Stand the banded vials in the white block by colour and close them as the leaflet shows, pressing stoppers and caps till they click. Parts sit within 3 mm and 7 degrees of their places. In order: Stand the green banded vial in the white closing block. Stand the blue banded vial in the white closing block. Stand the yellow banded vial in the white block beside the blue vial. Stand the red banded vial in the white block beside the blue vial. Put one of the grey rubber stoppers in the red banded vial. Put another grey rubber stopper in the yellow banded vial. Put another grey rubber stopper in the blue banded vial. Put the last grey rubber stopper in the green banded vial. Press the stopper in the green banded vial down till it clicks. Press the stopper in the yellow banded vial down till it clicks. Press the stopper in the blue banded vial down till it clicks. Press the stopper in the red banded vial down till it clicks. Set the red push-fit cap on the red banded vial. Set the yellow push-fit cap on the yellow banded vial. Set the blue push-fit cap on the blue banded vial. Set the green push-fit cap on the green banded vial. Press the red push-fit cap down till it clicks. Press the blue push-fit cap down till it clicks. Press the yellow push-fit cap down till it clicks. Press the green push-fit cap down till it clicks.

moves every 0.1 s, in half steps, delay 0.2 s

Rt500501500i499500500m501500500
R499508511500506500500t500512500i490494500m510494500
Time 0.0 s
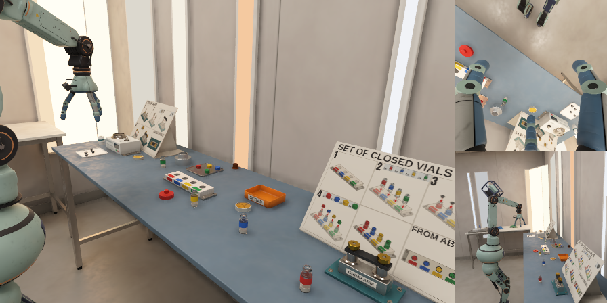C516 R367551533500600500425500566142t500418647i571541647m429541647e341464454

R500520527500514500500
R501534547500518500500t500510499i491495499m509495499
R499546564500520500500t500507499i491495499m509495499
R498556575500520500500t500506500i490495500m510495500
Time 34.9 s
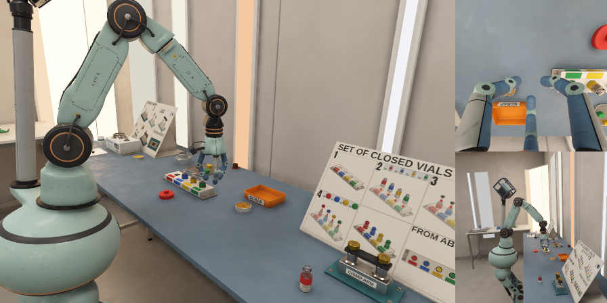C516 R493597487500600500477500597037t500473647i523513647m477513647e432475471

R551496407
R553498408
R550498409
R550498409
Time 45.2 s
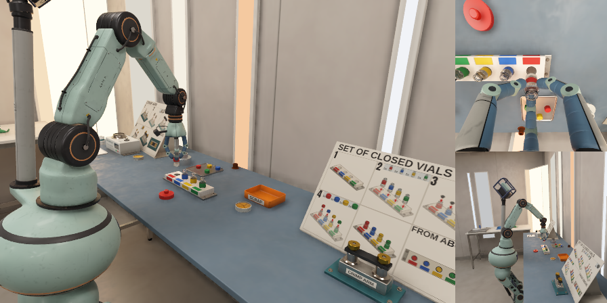C516 R448598554500600500478500598021t500482646i517510646m484509646e418479496

R500536500
R500534500
R500530500m517492491
R500522500
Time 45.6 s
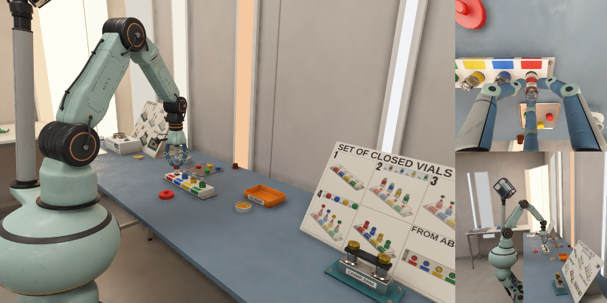C516 R448607554500600500478500598021t500482646i517510646m484509646e421483501

R500514500
hold
hold
hold
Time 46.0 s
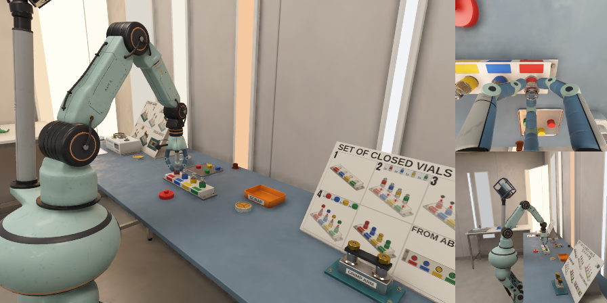C516 R448612554500600500478500598021t500482646i517510646m485509646e422485503

Rt500506498i491495496m509495496
Rt500499500i499500500m501500500
R500502500t500498500i502501500m498501500
Rt500496500i503502500m497502500
Rt500493499i506503499m494504499
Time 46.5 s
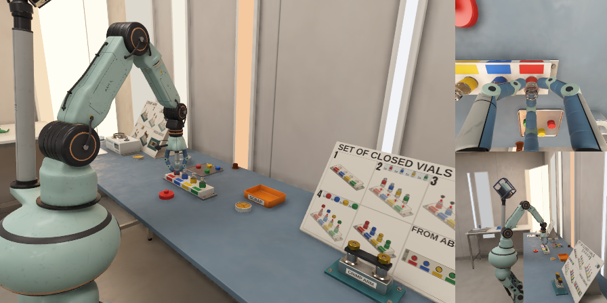C516 R448612554500600500478500598024t500480647i518510647m483510647e422485503

Rt500494500m494503500
Ri503502500m496502500
hold
hold
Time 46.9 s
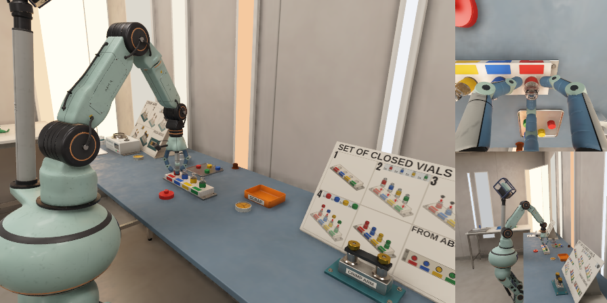C516 R448612554500600500478500598037t500474646i523514646m477513647e422485503

R500498500
R500494500
R500486500
R500472500498496499500
R500452500498492499500
R484446510500492500500
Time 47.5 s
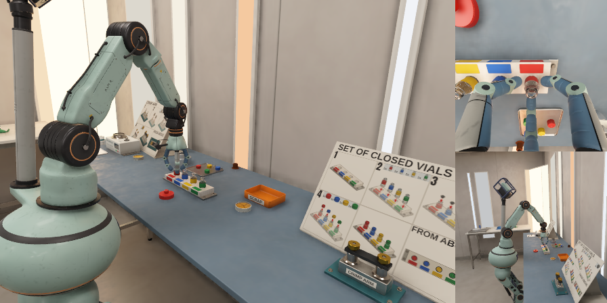C516 R448610554500600500477500597037t500474646i523514647m477513647e421483501

R456452525500490500500
R433468540500490500500
R420484548500490500500
R413496548500490500500
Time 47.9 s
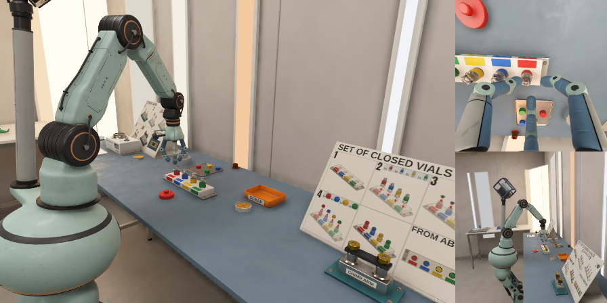C516 R441599558500600500471500596037t500474646i523514647m477513647e415479498

R412500550499490502500
R412500550501490503500
R412500550502490501500
R413502548500490500500
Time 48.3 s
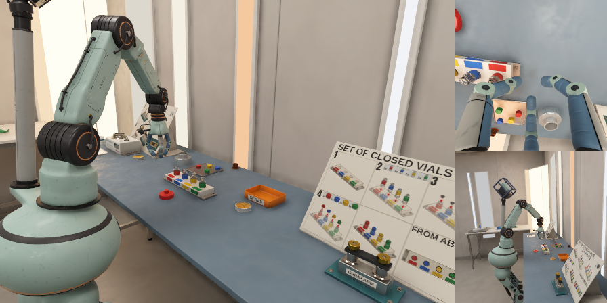C516 R422598568500600499463501593037t500474646i523514647m477513647e408481504

R412500550499490502500
R412500550501490503500
R412500550502490501500
R415502549502490501500
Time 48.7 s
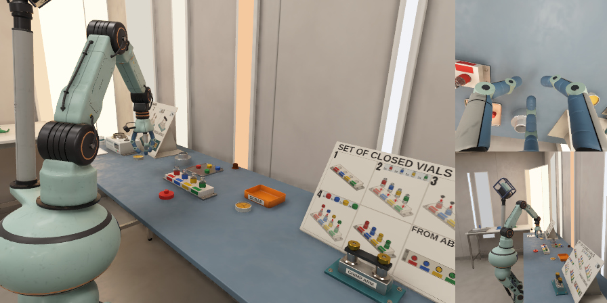C516 R403598579500600499456501590037t500474646i523514647m477513647e400485511

R412502550502490501500
R413500548500490500500
R412500550500490500500
R415502549501490503500
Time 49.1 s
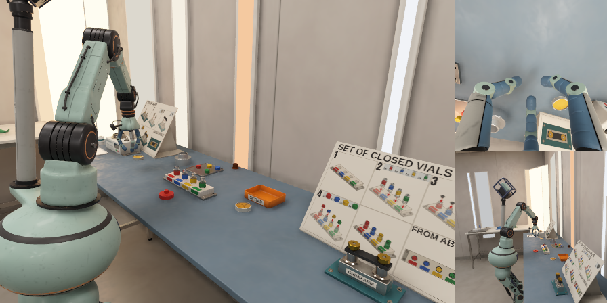C516 R383598590501600500450501586037t500474646i523514647m477513647e391491518

R415502549501490503500
R412502550502490501500
R412502550502490501500
R416502548500488500500
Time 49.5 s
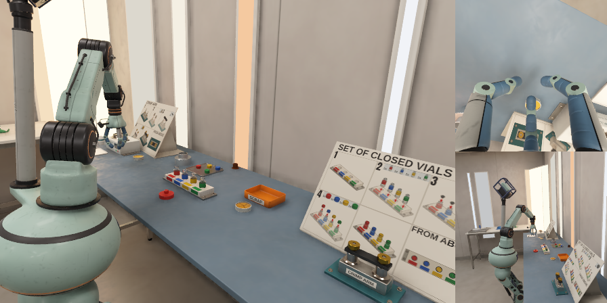C516 R364598601500600499443501582037t500474646i523514647m477513647e382500526

R421504546500488500500
R435508537502490501500
R451514527502490501500
R471512517
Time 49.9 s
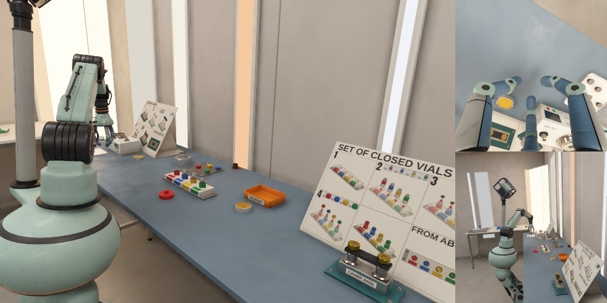C516 R348598610501600499437501578037t500474646i523514647m477513647e374511532

R489506508502496501500
hold
hold
hold
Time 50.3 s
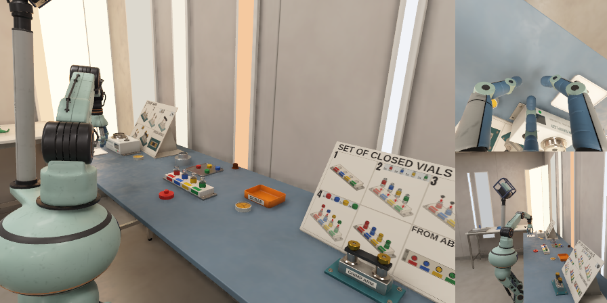C516 R341600614500600500433500574037t500474646i523514647m477513647e369518535

B500502500
B501505500
B502509500
B504515500
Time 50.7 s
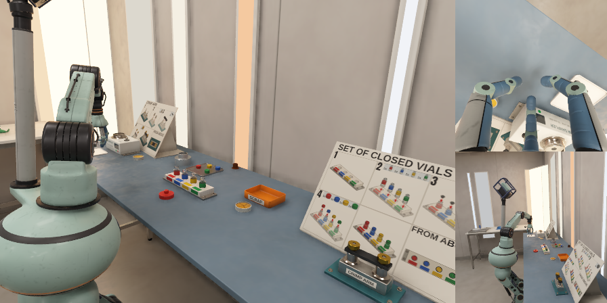C516 R341600614500600500433500574037t500474646i523514647m477513647e369518535

B505520500
B506523500
B507527500
B507531500
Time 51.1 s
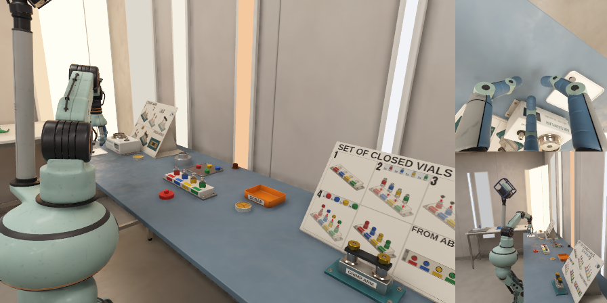C516 R337600620500600500433500574037t500474646i523514647m477513647e364518542

B508533500
R497502501 B509535500
B509536500
B509536500
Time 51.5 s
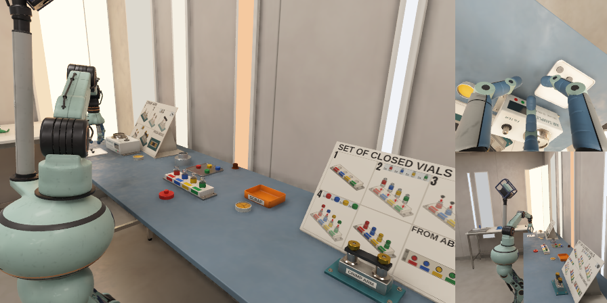C516 R328600632500600500433500574037t500474646i523514647m477513647e356518554

B509536500
B509535500
B509535500
B508531500
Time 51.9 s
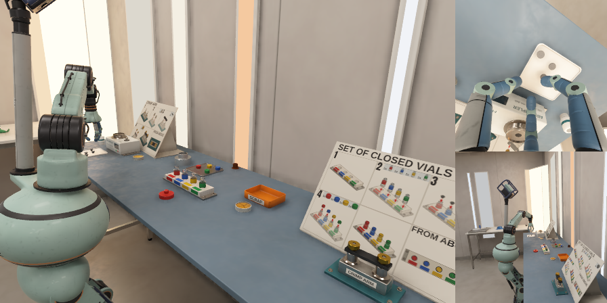C516 R320600644500600500433500574037t500474646i523514647m477513647e349518564

B507529500
B506525500
B505522500
B504517500
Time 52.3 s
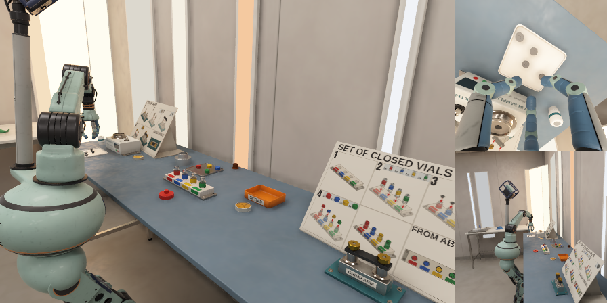C516 R311600657500600500433500574037t500474646i523514647m477513647e339518579

B503512500
B502507500
hold
hold
